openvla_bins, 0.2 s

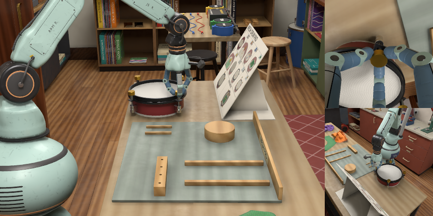R 59 -58 1688, 4 92 39, -82 25 -51, 19, tips 0 -18 145, 16 8 145, -15 9 145. Base. Camera 1538, -3 -92 -38

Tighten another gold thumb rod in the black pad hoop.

127 128 128 127 89 112 12 128 117 133 142 134 135 116 137 134 128 128 128
